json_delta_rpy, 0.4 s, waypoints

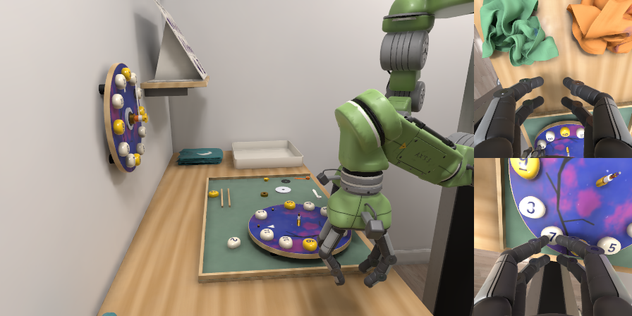R 329 74 70, 1 0 -100, 22 -98 0, 9, tips 18 -13 146, 18 12 146, -18 13 146, -18 -13 146. L 431 339 123, 0 0 -100, 98 -18 0, 29, tips 19 23 147, 18 -23 146, -18 -23 146, -18 22 146. Base. Camera 643 784 463, -5 -96 -29, -100 6 -2

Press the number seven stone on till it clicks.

{"right": {"position": {"x": -0.6, "y": -0.3, "z": -5.4}, "rotation": {"roll": -0.1, "pitch": 0.5, "yaw": 0.3}, "grip": 0.13, "thumb": {"thumb_x": -0.4, "thumb_y": -2.9, "thumb_z": 1.7}, "index": {"index_x": 0.0, "index_y": 3.9, "index_z": 2.1}, "middle": {"middle_x": 0.0, "middle_y": 0.4, "middle_z": 0.1}, "ring": {"ring_x": 0.0, "ring_y": -0.4, "ring_z": 0.1}}, "left": {"position": {"x": 0.3, "y": 0.2, "z": -0.1}, "rotation": {"roll": 0.1, "pitch": 0.0, "yaw": 0.0}, "thumb": {"thumb_x": 0.0, "thumb_y": -0.6, "thumb_z": -0.1}, "index": {"index_x": 0.0, "index_y": -0.3, "index_z": 0.1}, "middle": {"middle_x": 0.0, "middle_y": -0.4, "middle_z": 0.1}, "ring": {"ring_x": 0.0, "ring_y": -0.1, "ring_z": -0.1}}, "base": {"forward": -0.1, "left": 0.0, "turn_left": 0.0}}
